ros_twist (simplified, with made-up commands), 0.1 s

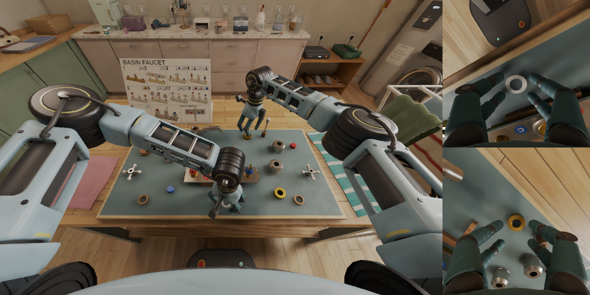R 605 -126 82, 0 0 -100, 68 -74 0, 39, tips 18 -28 131, 19 27 131, -19 28 131, -19 -28 131. L 302 -19 35, 0 0 -100, 48 88 0, 38, tips 18 27 131, 19 -27 131, -19 -27 131, -19 27 131. Base. Head 0 51. Camera 129 -1 538, 63 0 -78, 0 -100 0

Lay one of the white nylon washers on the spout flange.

right_twist: {linear: {x: 0.000, y: 0.000, z: 0.000}, angular: {x: 0.00, y: 0.00, z: 0.00}}
right_gripper: {position: 0.039}
right_thumb: {thumb_x: 0.000, thumb_y: 0.000, thumb_z: 0.000}
right_index: {index_x: 0.000, index_y: 0.000, index_z: 0.000}
right_middle: {middle_x: 0.000, middle_y: 0.000, middle_z: 0.000}
right_ring: {ring_x: 0.000, ring_y: 0.000, ring_z: 0.000}
left_twist: {linear: {x: 0.000, y: 0.000, z: 0.000}, angular: {x: 0.00, y: 0.00, z: 0.00}}
left_gripper: {position: 0.018}
left_thumb: {thumb_x: 0.000, thumb_y: -0.030, thumb_z: 0.000}
left_index: {index_x: 0.000, index_y: 0.031, index_z: -0.001}
left_middle: {middle_x: 0.000, middle_y: 0.025, middle_z: 0.000}
left_ring: {ring_x: 0.000, ring_y: -0.024, ring_z: 0.000}
cmd_vel: {linear: {x: 0.000, y: 0.000}, angular: {z: 0.00}}
head: {pan: 0.00, tilt: 0.00}
